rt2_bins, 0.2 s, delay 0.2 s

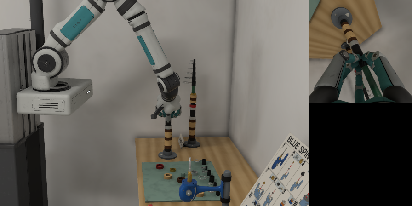R 497 217 189, -5 69 -72, -5 72 70, 18, tips 0 -12 143, 14 -2 144, 15 14 148, -15 11 147, -13 -2 144. Camera 629 -1504 681, -11 96 -25, 99 11 1

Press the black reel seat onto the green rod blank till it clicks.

0 129 112 134 120 127 128 223 128 127 129 129 128 128 129 129 128 128 129 128 127 128 128
